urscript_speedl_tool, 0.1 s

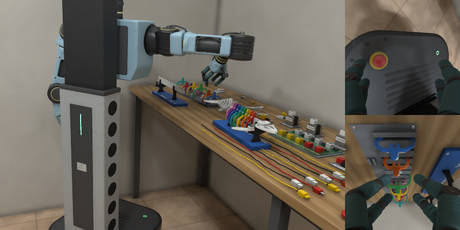R 203 290 1651, -23 84 50, -91 -1 -41, 35, tips 18 -25 131, 19 26 131, -19 26 131, -19 -26 131. L -294 828 1530, 53 85 -4, 76 -49 -43, 112, tips 19 66 131, 19 -66 131, -19 -66 131, -19 66 131. Base. Camera 1173, 1 27 96, 100 -5 0

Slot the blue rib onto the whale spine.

speedl(in_tool([0.034, -0.012, 0.030, -0.01, -0.03, 0.01]), a=5) # right
rq_move(176) # right
set_thumb([0.000, 0.000, 0.000]) # right
set_index([0.000, 0.000, 0.000]) # right
set_middle([0.000, 0.000, 0.000]) # right
set_ring([0.000, 0.000, 0.000]) # right
speedl(in_tool([0.000, 0.000, 0.000, 0.00, 0.00, 0.00]), a=5) # left
rq_move(0) # left
set_thumb([0.000, 0.000, 0.000]) # left
set_index([0.000, 0.000, 0.000]) # left
set_middle([0.000, 0.000, 0.000]) # left
set_ring([0.000, 0.000, 0.000]) # left
set_base([0.000, 0.000, 0.00])
